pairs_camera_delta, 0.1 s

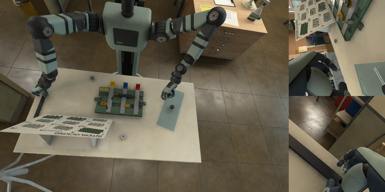R -656 3 909, -13 60 79, -99 -10 -9, 20, tips 13 17 91, 14 62 91, 5 37 62, -8 34 55. L 152 20 891, 17 86 49, 90 -34 28, 18, tips 14 -18 91, 14 -61 92, 5 -36 62, -8 -34 55. Base. Camera 923, 13 -40 -91

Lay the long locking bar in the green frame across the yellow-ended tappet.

R: position x=-2 y=+37 z=-16 rotation rx=+2.3 ry=+0.3 rz=+0.5 grip=-1 thumb thumb_x=+0 thumb_y=+0 thumb_z=+0 index index_x=-1 index_y=+1 index_z=+0 middle middle_x=+0 middle_y=+0 middle_z=+0 ring ring_x=+0 ring_y=+0 ring_z=+0 | L: position x=+0 y=+1 z=+0 grip=+1 thumb thumb_x=+0 thumb_y=+0 thumb_z=+0 middle middle_x=+0 middle_y=+0 middle_z=+0 ring ring_x=+0 ring_y=+0 ring_z=+0 | base forward=+0 left=+0 turn_left=+0.0
